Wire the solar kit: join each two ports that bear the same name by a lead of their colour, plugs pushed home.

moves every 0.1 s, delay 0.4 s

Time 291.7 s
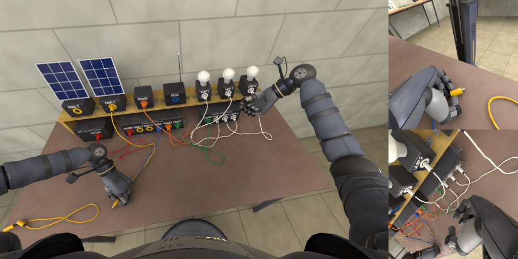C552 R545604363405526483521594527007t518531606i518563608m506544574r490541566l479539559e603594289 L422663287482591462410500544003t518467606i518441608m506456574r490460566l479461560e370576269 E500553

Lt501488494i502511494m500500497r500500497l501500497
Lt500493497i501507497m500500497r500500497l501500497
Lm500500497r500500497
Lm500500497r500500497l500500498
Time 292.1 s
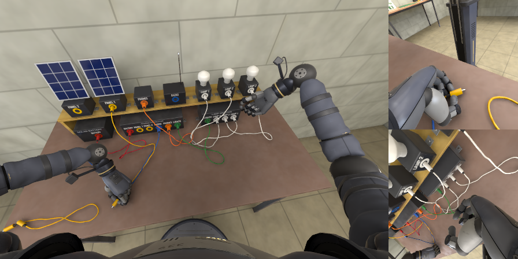C552 R545604363405526483521594527007t518531606i518563608m506544574r490541566l479539559e604593289 L422663287482591462410500544001t518465605i519443606m506456572r490460564l479461558e370576269 E500553

Lm500500497r500499497l500500498
Lm500500497l500499498
Lm500500497r500499498e501504498
Lm500500497l500499499e501511491
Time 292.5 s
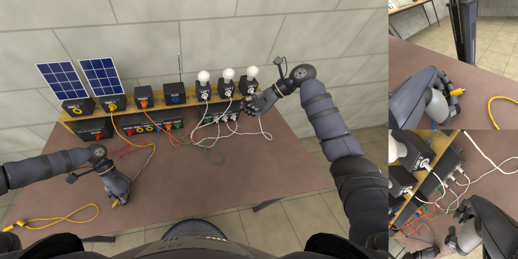C552 R545604363405526483521594527007t518531606i518563608m506544574r490541566l479539559e603593289 L422663287482591462410500544001t518465605i519443607m506456569r490460561l480461555e370576269 E500553

Lm500499498r499499499l500499499e502515488
Lt501492496i502508495e502516487
Lt501490495i502510494r499499499l500499499e503516488
Lt501492496i502508495m500500499r500499499e504517487
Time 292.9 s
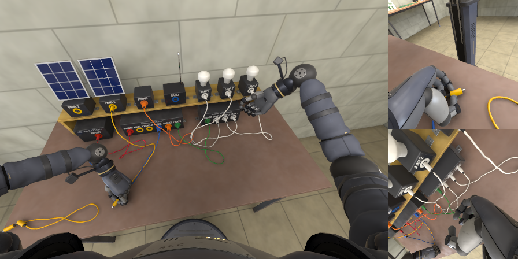C552 R545604363405526483521594527007t518531606i518563608m506544574r490541566l479539559e603594289 L422663287482591462410500544001t518465605i519443607m506456564r491459557l479460552e370578268 E500553

Lt501493496i501507496l500499499e505517487
Lr500499499e506518487
Le507518487
Lt501494497e509520487
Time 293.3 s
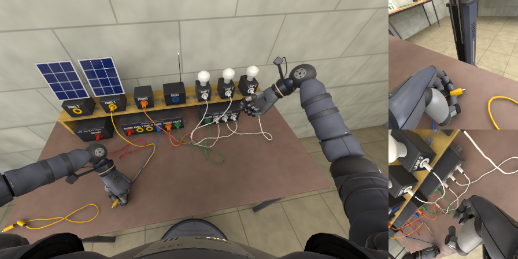C552 R545604363405526483521594527007t518531606i518563608m506544574r490541566l479539559e604593289 L422663287482591462410500544001t518465605i519443607m506455563r490458556l478459551e371585262 E500553

Le510521486
Le512522486
Lt501491496i502509495m500500501e514522487
Lt500494497i501507496e517523487
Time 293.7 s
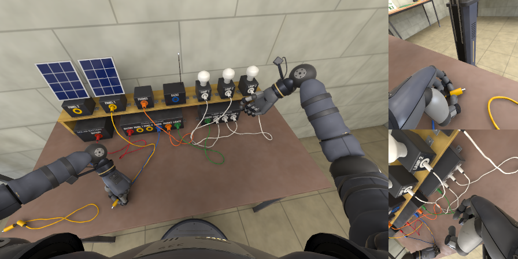C552 R545604363405526483521594527007t518531606i518563608m506544574r490541566l479539559e604594289 L422663287482591462410500544001t518465605i519443607m506455562r490457555l478458551e374593256 E500553

Le519524487
Lt500492496i501508495e519522489
Lt501489494i502511493
hold
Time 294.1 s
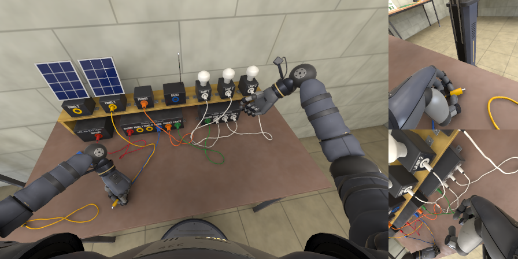C552 R545604363405526483521594527007t518531606i518563608m506544574r490541566l479539559e604593289 L422663287482591462410500544001t518465605i519443607m506455563r490457555l478458551e380602250 E500553

Lt500494497i501507497m500500499r500499500
hold
hold
L500490500500498500500t501494497e494494500
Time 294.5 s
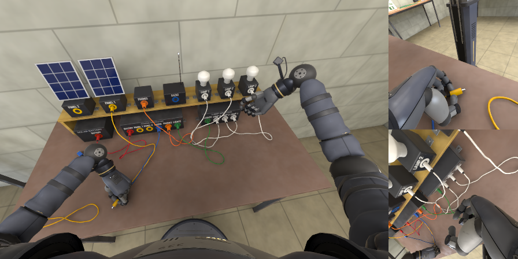C552 R545604363405526483521594527007t518531606i518563608m506544574r490541566l479539559e603594289 L422663287482591462410501544001t518465605i519443607m506455563r490457555l478458551e384608247 E500553

L499480500500495500500e486486500
L499474501500490500500t501491496i502510495e481479498
L500473503499484500500e480476495
L500475504499481500500e483479491
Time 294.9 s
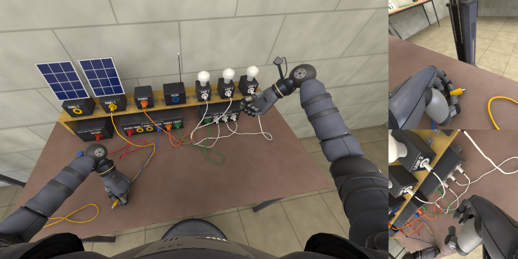C552 R545604363405526483521594527007t518531606i518563608m506544574r490541566l479539559e603594289 L422663287482591462410500544001t518465605i519443607m506455562r490457556l478458551e383607247 E500553

L500478503500481500500
L500479503500481500500
L500480504500481500500
L500481504500481500500
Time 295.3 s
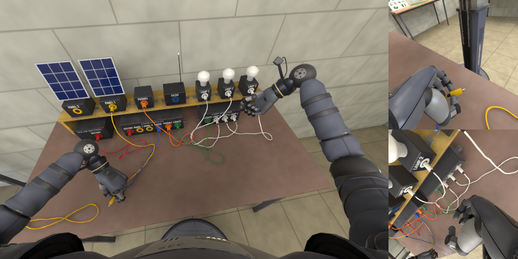C552 R545604363405526483521594527007t518531606i518563608m506544574r490541566l479539559e604594289 L422652288489591459404500527001t518465605i519443607m506455562r490457556l478458551e376598245 E500553

L500482503500481499500
L500482503500481499500
L500482504500481500500
L500484506500481500500
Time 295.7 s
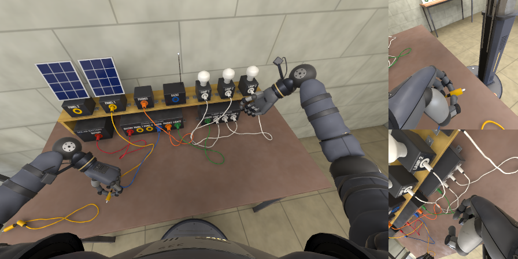C552 R545604363405526483521594527007t518531606i518563608m506544574r490541566l479539559e604594289 L423644289499591458400500502001t518465606i519443607m506455562r490457556l478458551e372593241 E500553

L500486507500481500500
L501488508500481500500
L501489509500481500500
L502490511500481500500
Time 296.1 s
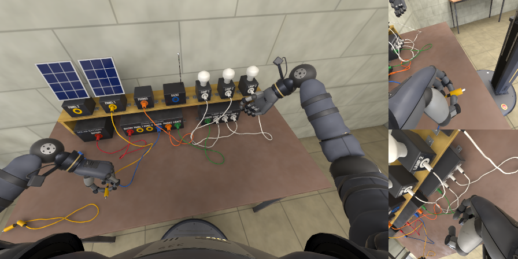C552 R545604363405526483521594527007t518531606i518563608m506544574r490541566l479539559e604594289 L423635291513591460404500470001t518465606i519443607m506455562r490457556l478458551e369586231 E500553

L502492512500481500500
L502495514500481500500
L502496515500481500500
L502497516500481500500
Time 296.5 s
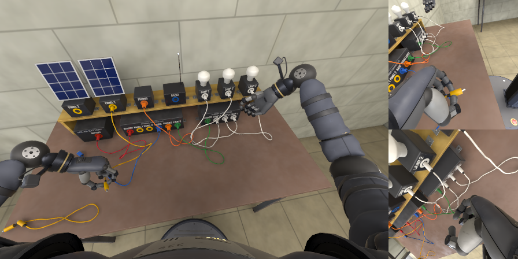C552 R545604363405526483521594527007t518531606i518563608m506544574r490541566l479539559e604594289 L424630295524591465417500444001t518465606i519443607m506455562r490457556l478458551e370586225 E500553

L503499517500481500500
L503500518500481500500
L503500519500481500500
L503499518501481500500
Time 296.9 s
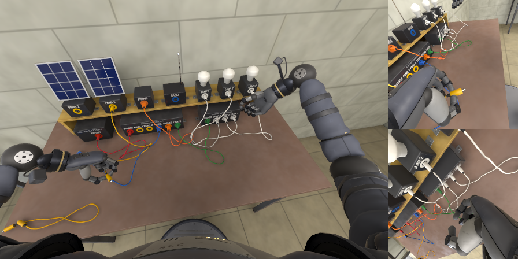C552 R545604363405526483521594527007t518531606i518563608m506544574r490541566l479539559e604594289 L425627302533590473436500423001t518465606i519443607m506455562r490457556l478458551e372589221 E500553

L503500518501481500500
L503500518500481500500
L504500518500481500500
L504500518500481501500
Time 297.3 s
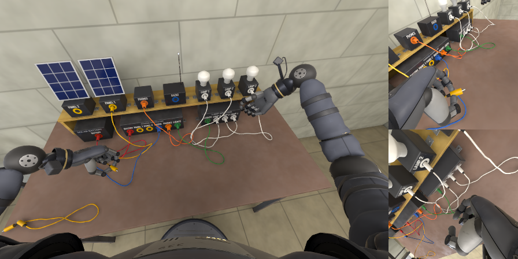C552 R545604363405526483521594527007t518531606i518563608m506544574r490541566l479539559e604594289 L427627310539590483460500408001t518465606i519443607m506455562r490457556l478458551e374591221 E500553

L504500518500481500500
L503500518500481500500
L503500518500481500500e518525512
L503499518500481500500
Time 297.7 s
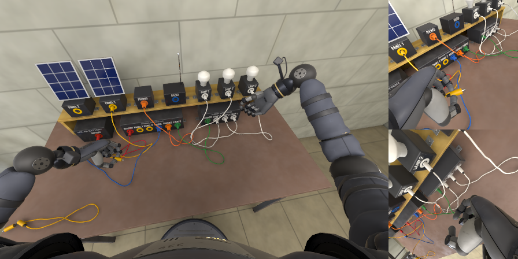C552 R545604363405526483521594527007t518531606i518563608m506544574r490541566l479539559e604594289 L428628318542590495487500401001t518465606i519443607m506455562r490457556l478458551e376596223 E500553

L504500518500480500500
L504500518500480501500
L504501517500481501500
L503503516500481500500
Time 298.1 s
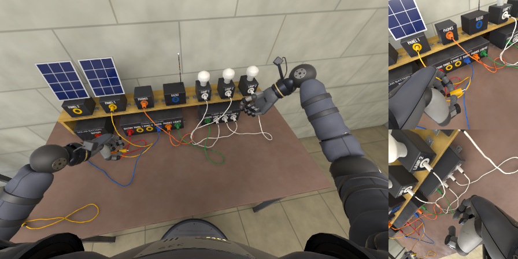C552 R545604363405526483521594527007t518531606i518563608m506544574r490541566l479539559e604594289 L430627327542590506515500401001t518465606i519443607m506455562r490457556l478458551e383606228 E500553

L502505516500481500500
L502506514500481501500
L502507513500481501500
L502509512500481500500t501490495i502511494m500500501
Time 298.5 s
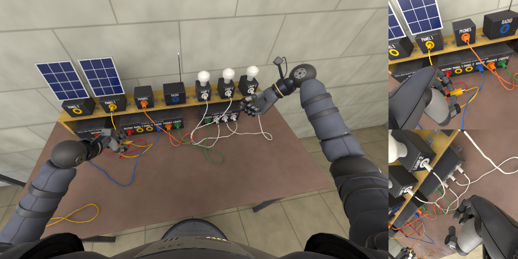C552 R545604363405526483521594527007t518531606i518563608m506544574r490541566l479539559e603593289 L431628335538591518543500410001t518465606i519443607m506455562r490457556l478458551e394616236 E500553

L502511511500481500500t501491496i502510495
L502513510500481500500
L501514509500481501500
L500515508500481501500
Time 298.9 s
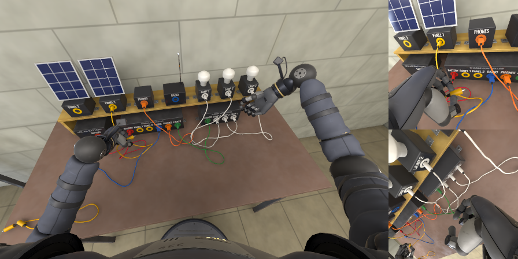C552 R545604363405526483521594527007t518531606i518563608m506544574r490541566l479539559e604593289 L432630341532591528567500426001t518465606i519443607m506455562r490457556l478458551e406623242 E500553

L501516507500481500500
L501517507500481500500
L501518507500481500500e515502512
L501518507500481500500e506499515
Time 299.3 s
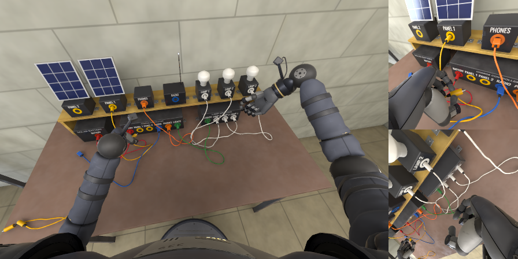C552 R545604363405526483521594527007t518531606i518563608m506544574r490541566l479539559e604593289 L432636346522591536585500448001t518465606i520443608m506455563r490457556l478458551e418628247 E500553

L499517508500481501500e504498518
L500518508500481500500e507498520
L500518509500482500500e514499519
L499516511500483500500t501489495e519499519
